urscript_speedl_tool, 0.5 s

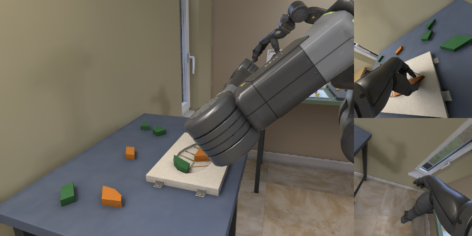R 400 132 1132, 0 100 0, -76 0 65, 96, tips 15 -12 123, 21 106 124, 4 106 125, -13 107 122, -28 104 102. L 78 308 682, -2 100 1, 100 2 -7, 8, tips 16 -29 124, 16 -59 126, 6 -45 62, -11 -43 56, -22 -42 51. Camera 1201, -1 33 94, 100 3 0

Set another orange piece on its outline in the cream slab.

speedl(in_tool([0.000, 0.000, 0.000, 0.00, 0.00, 0.00]), a=5) # right
rq_move(0) # right
set_thumb([0.000, 0.000, 0.000]) # right
set_index([0.000, 0.000, 0.000]) # right
set_middle([0.000, 0.000, 0.000]) # right
set_ring([0.000, 0.000, 0.000]) # right
set_little([0.000, 0.000, 0.000]) # right
speedl(in_tool([0.000, 0.000, 0.000, 0.00, 0.00, 0.00]), a=5) # left
rq_move(138) # left
set_thumb([-0.002, 0.051, -0.002]) # left
set_index([-0.001, -0.037, 0.000]) # left
set_middle([0.000, 0.003, 0.021]) # left
set_ring([0.001, 0.006, 0.016]) # left
set_little([0.001, 0.005, 0.011]) # left
